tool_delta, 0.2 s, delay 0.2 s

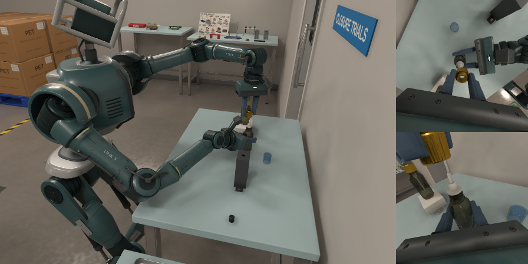R 216 552 988, 73 30 61, 64 1 -77, 39. L 202 436 984, -1 100 1, -97 0 -22, 29. Base. Camera 1456, 1 47 88, 100 -2 0

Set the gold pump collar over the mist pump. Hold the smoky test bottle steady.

R500500500500500500492 L503498506500500496493 B500500500
